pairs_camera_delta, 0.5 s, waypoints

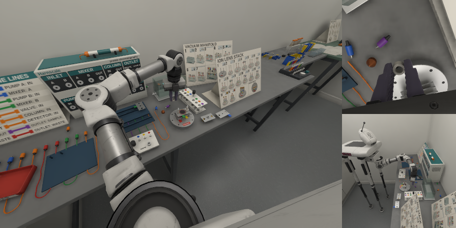R 14 -92 673, 0 70 71, 97 -17 17, 18. Base. Camera 505, 0 -70 -71

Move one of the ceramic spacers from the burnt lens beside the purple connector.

position x=-1 y=+48 z=+52 rotation rx=+0.3 ry=+0.0 rz=+0.0 grip=-18
